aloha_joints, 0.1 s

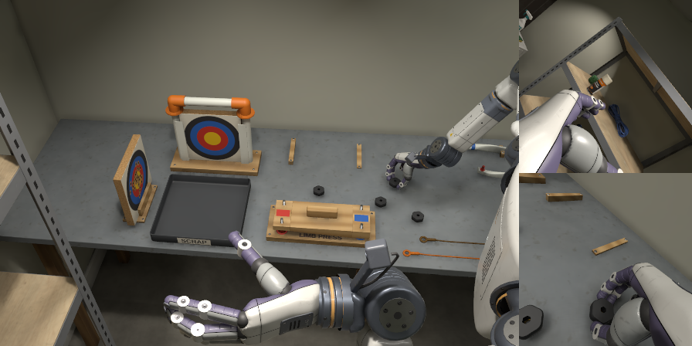R joints 51 92 -109 103 -13 -28 149, 361 -549 846, 21 20 -96, 69 -72 0, 29, tips 15 24 124, 24 68 125, 6 69 125, -10 41 63, -21 40 57. L joints 64 58 -3 128 27 -94 126, 498 404 1553, 96 -26 9, -26 -97 0, 96, tips 15 12 123, 21 -106 124, 4 -106 125, -13 -107 122, -28 -104 102. Torso joints 810. Base. Camera 279 735 2091, 28 -66 -70, -93 -36 -4
[1.109, 1.010, -0.053, 2.228, 0.466, -1.632, 2.192, 1.00, 0.015, 0.012, 0.123, 0.021, -0.106, 0.124, 0.004, -0.106, 0.125, -0.013, -0.107, 0.122, -0.028, -0.104, 0.102, 0.886, 1.600, -1.910, 1.793, -0.222, -0.481, 2.594, 0.31, 0.015, 0.024, 0.124, 0.024, 0.068, 0.125, 0.006, 0.069, 0.125, -0.010, 0.041, 0.063, -0.021, 0.040, 0.057, 0.810, 0.000, 0.000, 0.000]

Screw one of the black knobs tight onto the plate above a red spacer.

[1.109, 1.010, -0.053, 2.228, 0.466, -1.632, 2.192, 1.00, 0.015, 0.012, 0.123, 0.021, -0.106, 0.124, 0.004, -0.106, 0.125, -0.013, -0.107, 0.122, -0.028, -0.104, 0.102, 0.905, 1.586, -1.867, 1.818, -0.086, -0.507, 2.457, 0.15, 0.016, 0.041, 0.120, 0.023, 0.059, 0.123, 0.006, 0.060, 0.122, -0.010, 0.041, 0.060, -0.021, 0.040, 0.055, 0.810, 0.000, 0.000, 0.000]
